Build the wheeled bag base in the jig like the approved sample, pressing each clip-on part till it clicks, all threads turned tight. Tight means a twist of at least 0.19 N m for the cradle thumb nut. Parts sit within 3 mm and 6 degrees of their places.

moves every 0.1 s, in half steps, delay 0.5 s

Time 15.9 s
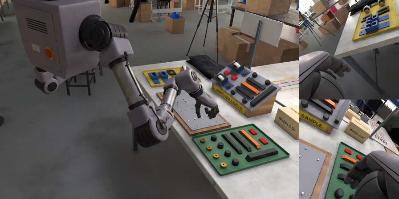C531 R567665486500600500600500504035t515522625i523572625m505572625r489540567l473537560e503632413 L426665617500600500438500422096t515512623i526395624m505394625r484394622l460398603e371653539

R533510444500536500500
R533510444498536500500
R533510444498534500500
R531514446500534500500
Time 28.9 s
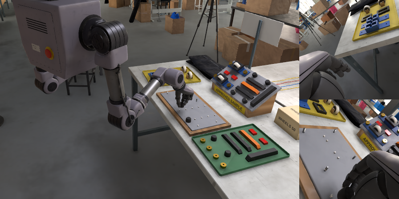C531 R546680536500600500565500576021t515528624i522563626m505564626r488543556l472540551e473654466 L426665618500600500438500422096t515512623i526395624m505394625r484394622l460398603e371653539

hold
hold
R500508500502500498500
R498516502504500496500
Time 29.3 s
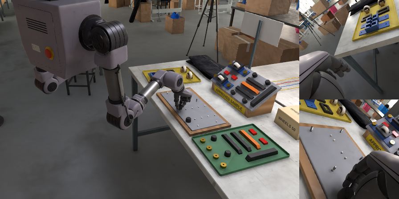C531 R545683538500600500564500577020t515528625i522563626m505564626r488543556l472540551e472654466 L426665617500600500438500422096t515512623i526395624m505394625r484394622l460398603e371653539

R498520502
R500518500
hold
R500504500
hold
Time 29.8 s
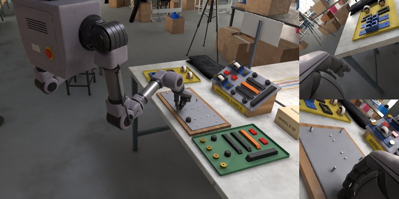C531 R545684538501600500564499577020t515528625i522563626m505564626r488543556l472540551e472654466 L426665618500600500438500422096t515512623i526395624m505394625r484394622l460398603e371653539

R500500500
R500500498t502518494i499491497m500491496
R498508498t503529489i499486494m500486493r500500501l500500501
R496516496t504534486i499483493m500483492
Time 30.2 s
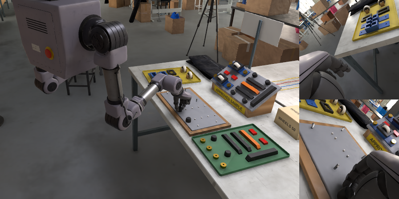C531 R545687538502600502564498577020t515528625i522563626m505564626r488543556l472540551e471654465 L426665618500600500438500422096t515512623i526395624m505394625r484394622l460398603e371653539

R492526492i499482493m500483492
R487536489t505538482i498480492m500481491r500500499
R487536489t505542479i498478492m500479490l500500499
Rt506545475i498476490m500476488
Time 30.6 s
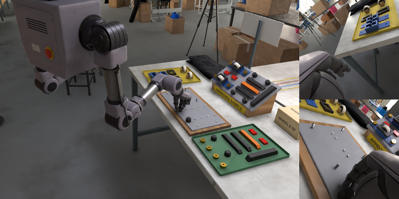C531 R545688538502600502564498577020t515528624i522563626m505564626r488543556l472540551e471654465 L426665618500600500438500422096t515512623i526395624m505394625r484394622l460398603e371653539

Rt506545476
hold
R489532491t505535484i498481493m500481492
R496518494t501513496i499493498m500493498
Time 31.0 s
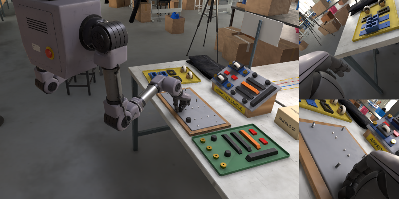C531 R545689538503600503564496577019t515530624i522563625m505563625r488543557l472540552e469654464 L426665618500600500438500422096t515512623i526395624m505394625r484394622l460398603e371653539

R500504498t500499500i500501500m500499500
R500502500m500501500
R500500500
R500488498t500500499i500501500m500501500
R502474496t500498500i500503500m500503500
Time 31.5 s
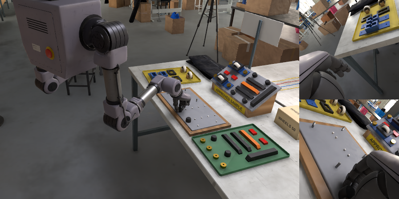C531 R544689538503600503564496577018t515530624i522564625m505564625r488543555l472540551e469654463 L426665618500600500438500422096t515512623i526395624m505394625r484394622l460398603e371653539

R513456481500506500500t500493500i501506500m500506500r500499503l500499503
R526448461500514502500t500497501i500503500m500503500r500499505l500499504
R539454438498520502500t500496501i500504500m500504500r500499506l501498505
R546466426498520500500r500499506l500498505
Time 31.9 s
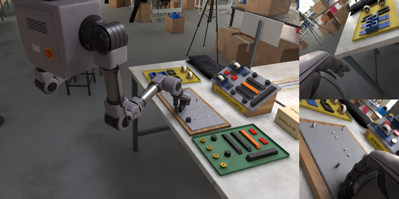C531 R545688538502600502564498577023t515528624i522566625m505566625r488543555l472540551e470654465 L426665618500600500438500422096t515512623i526395624m505394625r484394622l460398603e371653539

R552474419500520500500t500498500r500499505l500499504
R552480415500520502500r500499504l500500503
R554486415498522502500l500500502
R554490417498522500500
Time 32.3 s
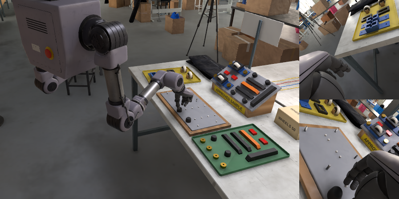C531 R547680534501600502568498574032t515523624i523570625m505571626r488542558l472539553e474654461 L426665618500600500438500422096t515512623i526395624m505394625r484394622l460398603e371653539

R554494417500520500500
R554498413500520500500
R554504415500522500500
R552512419500522500500
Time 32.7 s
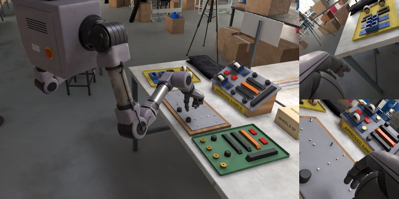C531 R558674517501600501578499562036t515522624i523572625m505572625r489540565l473538558e488650442 L426665618500600500438500422096t515512623i526395624m505394625r484394622l460398603e371653539

R542522430500518500500
R533532444498516500500
R520534469498510500500
R505530490500504500500
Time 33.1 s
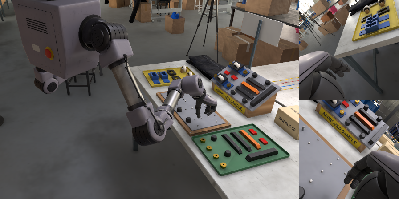C531 R570672499500600500587499550036t515522624i523572625m505572625r489540566l473538559e503635418 L426665617500600500438500422096t515512623i526395624m505394625r484394622l460398603e371653539

R500516500
hold
hold
hold
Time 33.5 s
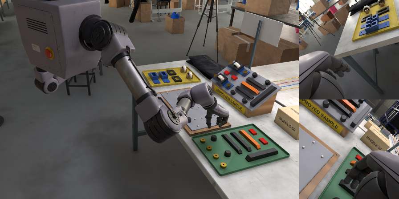C531 R579677483500600500593500537036t515521624i523572625m505572625r489540566l473538559e512619405 L426665617500600500438500422096t515512623i526395624m505394625r484394622l460398603e371653539

R498518502
R498538502
R496546504
R498542502t500502500i500498500m500498500
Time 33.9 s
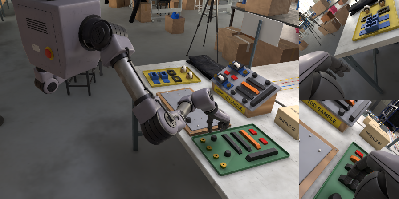C531 R580681482500600500594500535036t515521624i523572625m505572625r489540566l473538559e509622406 L426665617500600500438500422096t515512623i526395624m505394625r484394622l460398603e371653539

R500532500t500505500i500495500m500495500
R500520498m500495500
Rt500505500i500495500m500495500
Rt500504500i500495500m500495500
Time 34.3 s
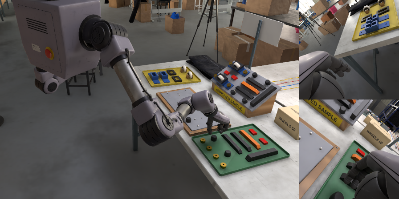C531 R580685482500600500594500535036t515521624i523572625m505572625r489540566l473538559e507627409 L426665617500600500438500422096t515512623i526395624m505394625r484394622l460398603e371653539

Rt500504500i500495500m500495500
R500500500t500499500i499495500m500494500
Rt501505499i500498499m500498499
Rt501513496i500495498m500496497r500500498l500500498
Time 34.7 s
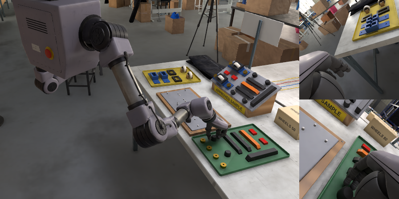C531 R580692482500600500594500535028t515525624i522568625m505569625r489540566l473538559e502632413 L426665617500600500438500422096t515512623i526395624m505394625r484394622l460398603e371653539

R500498500t502522493i500493497m500494496r500500497
R500486500t502521493i499492497m500492496l500500497
R500472506t502519494i499490497m500491496r500500497
R501460528m500490496r500500497l500500498
